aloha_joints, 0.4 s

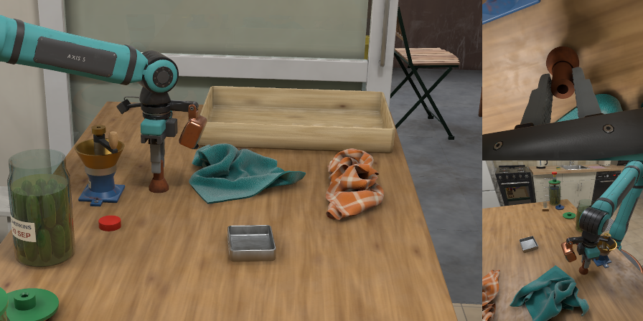R joints -42 -12 120 0 72 36, 403 308 60, 0 0 -100, -10 100 0, 24. Camera 1017 -1317 767, -23 90 -37, 97 25 1
[-0.733, -0.204, 2.089, -0.002, 1.256, 0.636, 0.22]

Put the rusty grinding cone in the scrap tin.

[-0.725, -0.209, 2.062, -0.002, 1.288, 0.628, 0.00]
